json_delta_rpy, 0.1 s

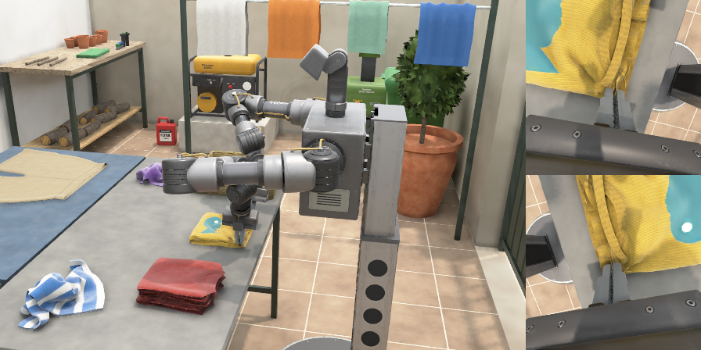R 337 -87 31, 8 25 -96, 100 -2 8, 2. L 337 66 30, 8 -25 -96, -100 -2 -8, 4. Base. Camera -21 1690 923, 16 -92 -37, -98 -18 1

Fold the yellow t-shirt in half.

{"right": {"rotation": {"roll": 0.0, "pitch": 0.2, "yaw": 0.0}, "grip": 0.18}, "left": {"position": {"x": 0.2, "y": -0.6, "z": 0.1}, "grip": 0.18}}
